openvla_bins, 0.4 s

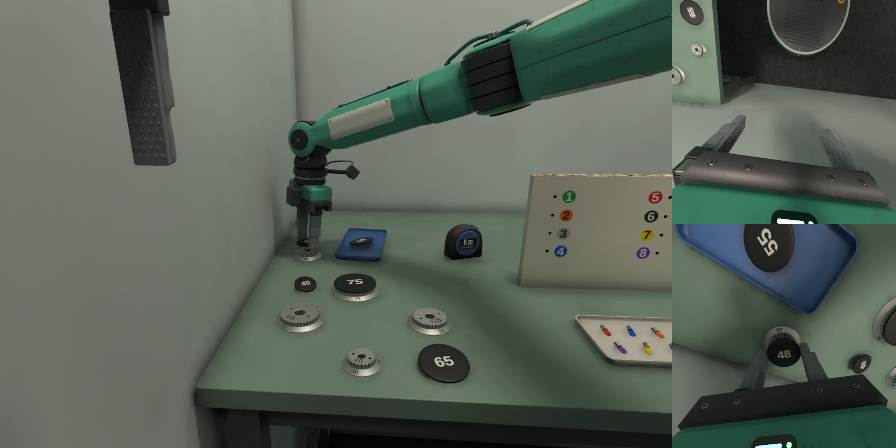R -59 33 906, -6 96 27, 48 26 -84, 46. L -107 -25 173, 2 95 31, -16 31 -94, 110. Camera 352, -2 -95 -31

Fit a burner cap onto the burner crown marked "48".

127 133 131 130 127 130 94 128 128 128 128 128 128 255
